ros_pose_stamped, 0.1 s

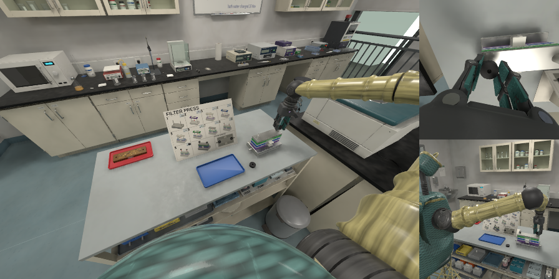R 686 -601 150, 1 0 -100, 20 98 0, 32. Base. Head -14 44. Camera 131 -21 687, 70 -17 -70, -24 -97 0
pose: {position: {x: 0.6858, y: -0.6009, z: 0.1498}, orientation: {x: 0.099, y: 0.995, z: 0.002, w: 0.003}}
gripper: {position: 0.0325}
base: {forward: 0.0000, left: 0.0000, turn_left: 0.000}
head: {pan: -0.241, tilt: 0.768}

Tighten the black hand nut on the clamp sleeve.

pose: {position: {x: 0.6823, y: -0.6010, z: 0.1509}, orientation: {x: 0.329, y: 0.944, z: -0.002, w: -0.002}}
gripper: {position: 0.0003}
